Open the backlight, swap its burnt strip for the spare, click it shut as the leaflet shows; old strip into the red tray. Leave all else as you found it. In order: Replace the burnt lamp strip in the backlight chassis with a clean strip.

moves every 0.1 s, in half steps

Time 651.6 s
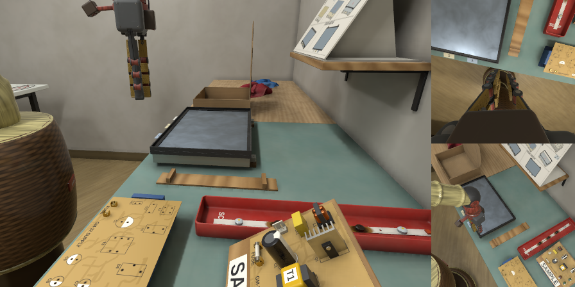C523 R454529398500600500514500401016e371397403

hold
hold
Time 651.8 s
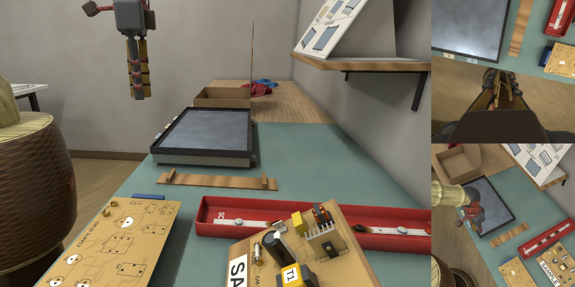C523 R454529398500600500514500401016e371397403

done
